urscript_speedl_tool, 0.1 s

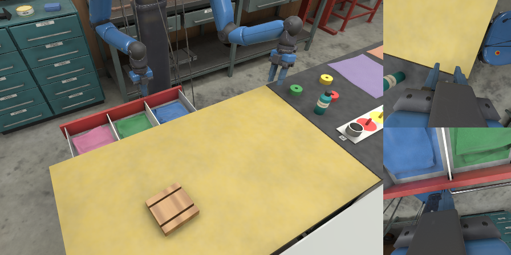R -226 769 950, 0 100 0, -87 0 -49, 0. L 365 657 896, -13 95 -29, -55 17 82, 37. Base. Camera 1564, 0 73 68, 100 0 0

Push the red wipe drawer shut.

speedl(in_tool([0.112, 0.002, 0.026, 0.01, 0.20, 0.00]), a=5) # right
rq_move(255) # right
speedl(in_tool([0.000, 0.000, 0.000, 0.00, 0.00, 0.00]), a=5) # left
rq_move(154) # left
set_base([0.000, 0.000, 0.00])
